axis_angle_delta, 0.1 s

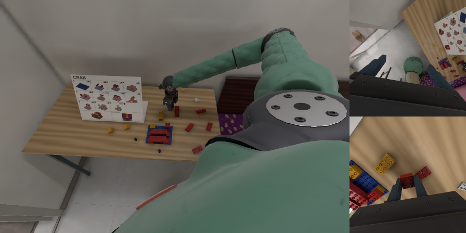R 610 -418 787, 0 0 -100, 38 -93 0, 31. L 733 322 1315, 0 0 -100, 0 -100 0, 110. Head -39 54. Camera 119 -47 1551, 45 -37 -82, -63 -78 0

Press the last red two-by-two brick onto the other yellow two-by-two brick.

right position: -0.6 5.6 0.2; rotation: 0.00 0.01 1.00 8.5; gripper: 0.1
left position: 0.0 0.0 0.0
head: 0.1 0.0
